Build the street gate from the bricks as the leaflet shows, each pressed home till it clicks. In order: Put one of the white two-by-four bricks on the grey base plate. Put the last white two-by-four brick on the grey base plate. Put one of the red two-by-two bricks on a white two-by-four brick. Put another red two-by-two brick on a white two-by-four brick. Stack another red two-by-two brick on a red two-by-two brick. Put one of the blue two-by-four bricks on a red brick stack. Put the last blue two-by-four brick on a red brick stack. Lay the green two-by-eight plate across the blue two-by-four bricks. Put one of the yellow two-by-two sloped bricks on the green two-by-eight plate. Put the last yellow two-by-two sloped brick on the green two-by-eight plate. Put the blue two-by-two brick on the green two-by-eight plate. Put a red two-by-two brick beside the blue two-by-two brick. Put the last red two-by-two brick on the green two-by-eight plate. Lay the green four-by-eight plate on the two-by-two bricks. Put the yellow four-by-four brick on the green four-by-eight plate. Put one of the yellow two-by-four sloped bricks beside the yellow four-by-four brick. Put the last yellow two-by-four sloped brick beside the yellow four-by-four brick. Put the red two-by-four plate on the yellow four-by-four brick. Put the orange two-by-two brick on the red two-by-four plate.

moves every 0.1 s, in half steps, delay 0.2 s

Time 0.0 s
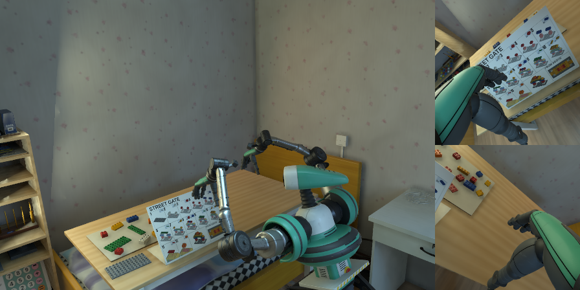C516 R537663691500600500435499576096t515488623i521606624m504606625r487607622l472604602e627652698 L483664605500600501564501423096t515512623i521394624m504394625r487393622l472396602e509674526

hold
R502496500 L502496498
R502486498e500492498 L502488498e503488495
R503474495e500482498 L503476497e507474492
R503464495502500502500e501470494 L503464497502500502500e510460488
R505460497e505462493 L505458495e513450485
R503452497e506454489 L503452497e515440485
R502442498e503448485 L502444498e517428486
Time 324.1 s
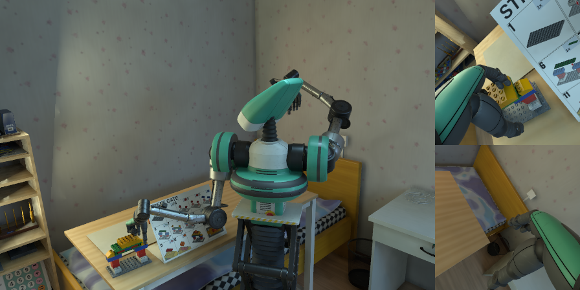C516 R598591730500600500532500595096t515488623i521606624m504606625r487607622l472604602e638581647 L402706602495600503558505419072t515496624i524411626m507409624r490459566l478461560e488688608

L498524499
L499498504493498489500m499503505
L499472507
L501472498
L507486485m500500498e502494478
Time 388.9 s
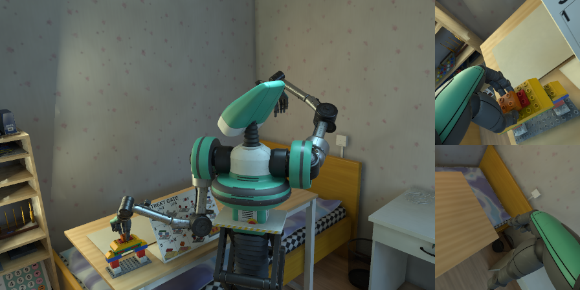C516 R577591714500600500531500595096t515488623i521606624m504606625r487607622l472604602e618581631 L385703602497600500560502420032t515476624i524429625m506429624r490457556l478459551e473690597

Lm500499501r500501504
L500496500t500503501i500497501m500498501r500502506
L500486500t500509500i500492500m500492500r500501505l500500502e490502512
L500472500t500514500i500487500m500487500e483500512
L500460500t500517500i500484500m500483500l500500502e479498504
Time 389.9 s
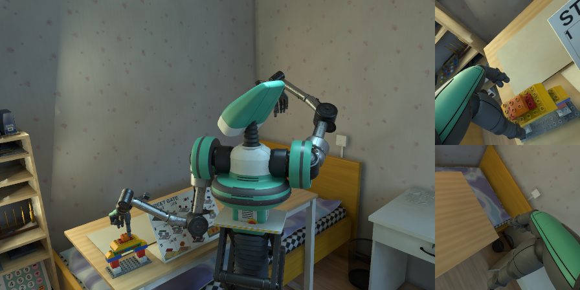C516 R577591715500600500531500595096t515488623i521606624m504606625r487607622l472604602e618581631 L386691601497600500560502420096t515509624i524398625m506397626r490460566l478461559e467688596

L527444463e498482445
L520458472e498486465
L510478485
hold
L500500500
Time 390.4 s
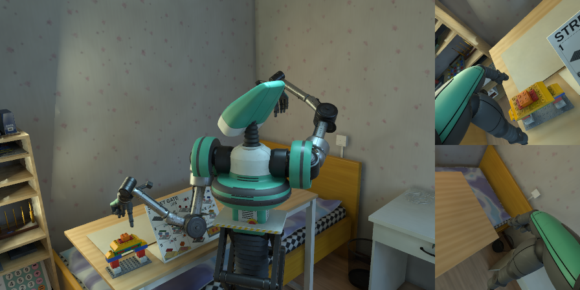C516 R577591714500600500531500595096t515488623i521606624m504606625r487607622l472604602e618581631 L391677594496600501559503420096t516512623i524396625m506394626r490460566l478461559e466684584

hold
hold
hold
L491520492t499494502i500501501m500501500
L480542484500500497500t499490502i500505501m500507500e503506513
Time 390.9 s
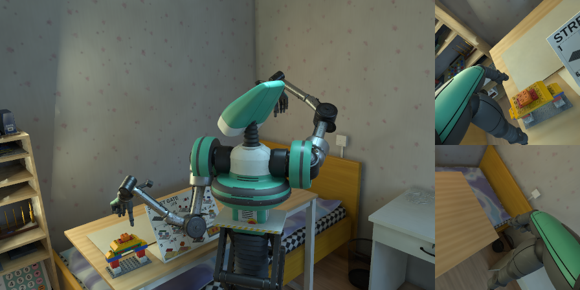C516 R577591715500600500531500595096t515488623i521606624m504606625r487607622l472604602e618581631 L391677594497600501559503420096t516512623i524396625m506394626r490460566l478461559e466684584

L469568475m500511499e504506514
L464578471500500497500t500495500i500505500m500504500e499508517
L466580469t500498500m500505500e498506512
L469568472498500499500i500503499e497502507
L476552478t500498500i500499500m500502500
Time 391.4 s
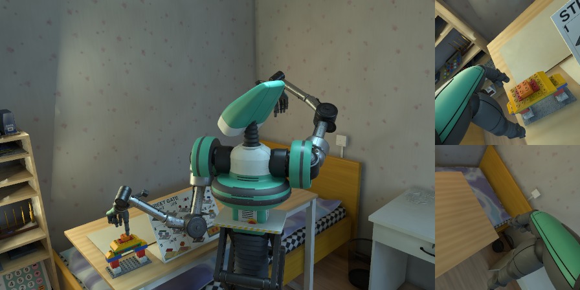C516 R577591715500600500531500595096t515488623i521606624m504606625r487607622l472604602e618582631 L386691589499600501560501420084t515502625i524403626m506402625r490460566l478461559e466686587

L481538485t500489501i500504501m500505500r500500498l501500499
L491522492500500500500t501500500i500502500m500501500r500500501l501500501
L497508497t500494500i500506500m500505500r500500499l500500499
L500508500t500505499i500499499m500498500r500500501l500500501
L500516500
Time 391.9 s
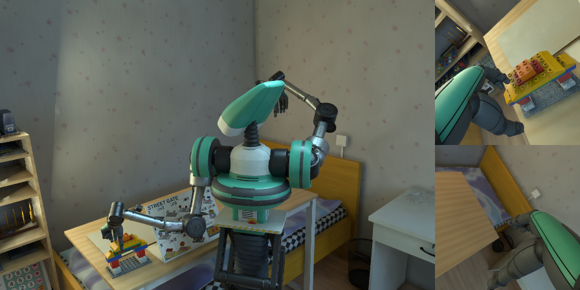C516 R577591714500600500531500595096t515488623i521606624m504606625r487607622l472604602e618581631 L381701584500600500560500420075t515497625i524407626m506408625r490460566l479461559e466685587

L500522500
L501522498
L501522498t500501500
L500524497
L498528496
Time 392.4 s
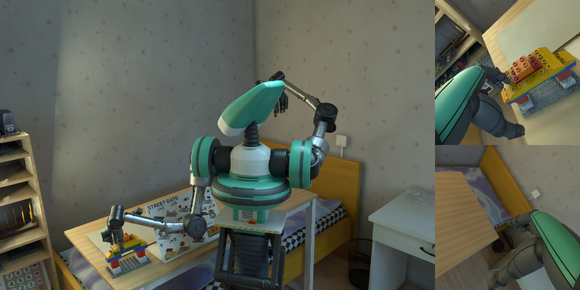C516 R577591714500600500531500595096t515488623i521606624m504606625r487607622l472604602e618581631 L381705584499600501560501420080t515500624i524406625m506406625r490460566l479461559e467686587

L498530496
L495530496i499502501
L495528496i499503502
L497528497
Li498504502
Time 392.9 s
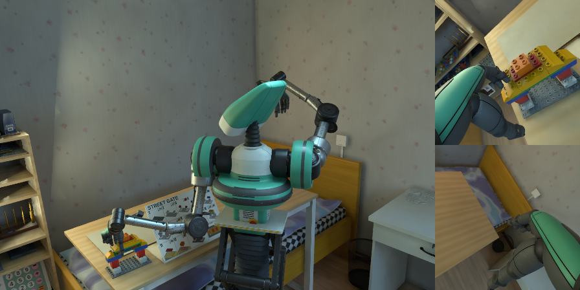C516 R578591714500600500531500595096t515488623i521606624m504606625r487607622l472604602e618581631 L381706583497600504559505420082t515501624i525403624m506406625r490460566l479461559e467686587

Li497506502
Li497507501
Li497508501
L498502506t500507500i497501501m500493500
L497458510t500512499i497496501m500488500e483496496
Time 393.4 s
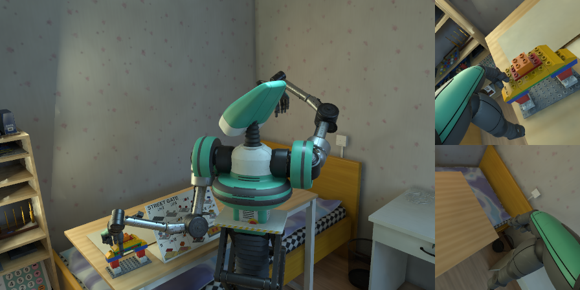C516 R578591714500600500531500595096t515488623i521606624m504606625r487607622l472604602e618581631 L381706583497600504559505420082t515501624i524402625m506406625r490460566l479461559e467686587

L494430513i498495500e477490487
L498432509i500494499e484484472
L507448495i502496499e495480462
L510446478e495478455
L515436466e493476458
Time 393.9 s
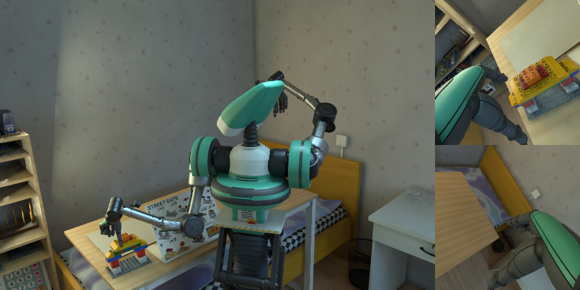C516 R577591715500600500531500595096t515488623i521606624m504606625r487607622l472604602e617581631 L381693584500600500559500420096t515512623i522396625m506394625r490460566l479461560e464683583

L521430458t501500500e492478462
L524436460t502500500e494482472
L524450468498500499500
L516468480
L509484489t499500500
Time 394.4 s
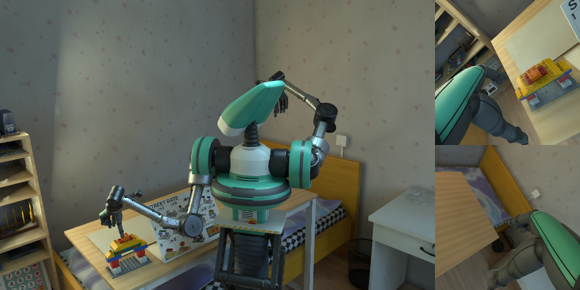C516 R577591714500600500531500595096t515488623i521606624m504606625r487607622l472604602e618581631 L386678576500600500560500420096t517512623i523395624m506394625r490460566l479461560e463678574

Lt498500500
hold
hold
hold
hold
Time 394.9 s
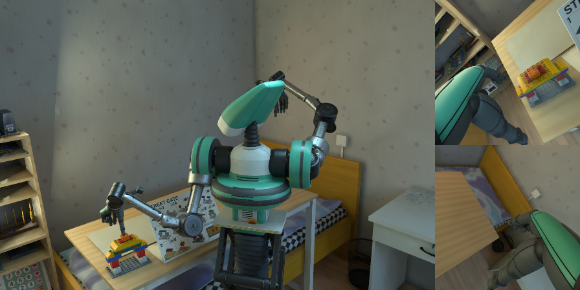C516 R577591715500600500531500595096t515488623i521606624m504606625r487607622l472604602e618581631 L387677575500600500559500420096t515512623i523395624m506394625r490460566l479461560e463677573

hold
hold
hold
hold
hold
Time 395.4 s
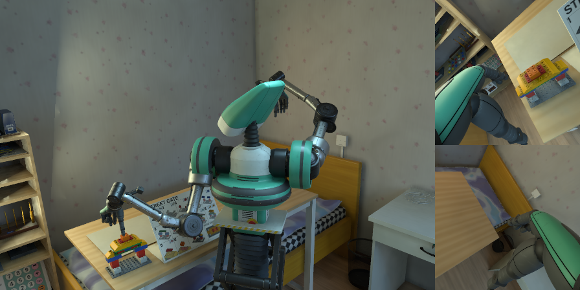C516 R577591715500600500531500595096t515488623i521606624m504606625r487607622l472604602e618581631 L387677575500600500559500420096t515512623i523395624m506394625r490460566l479461560e463677573

done
